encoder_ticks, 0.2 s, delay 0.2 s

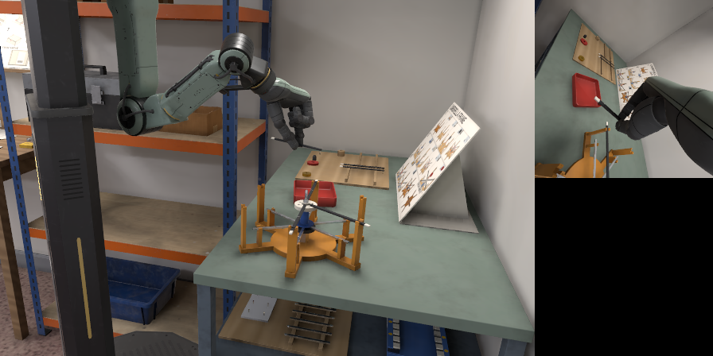R joints 61 -7 132 39 -94 -68, 383 -261 210, 22 -27 -94, 95 29 14, 0, tips 20 46 148, 22 66 150, 8 54 76, -14 51 68. Torso joints 781. Base. Camera -207 -1142 470, 47 82 -32, 87 -49 3
2738,1973,3554,2492,981,1269,0,20,46,148,22,66,150,8,54,76,-14,51,68,781,0,0,2048

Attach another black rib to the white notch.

2900,1971,3517,2541,938,1175,0,22,57,144,24,54,146,8,54,76,-14,51,68,781,0,0,2048
